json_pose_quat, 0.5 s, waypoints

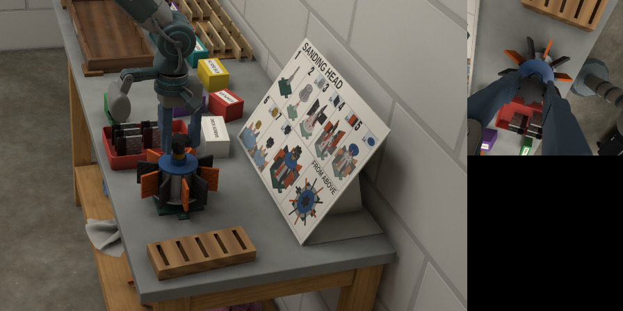R 630 -49 146, 0 -1 -100, -100 -8 0, 42. Camera 291 -1296 993, 30 78 -55, 95 -31 8
{"arm": {"position": [0.630, -0.049, 0.146], "rotation": [0.003, 0.736, -0.677, 0.001], "gripper": 0.042}}

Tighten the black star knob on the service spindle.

{"arm": {"position": [0.641, -0.027, 0.146], "rotation": [0.000, 0.243, -0.970, 0.002], "gripper": 0.032}}
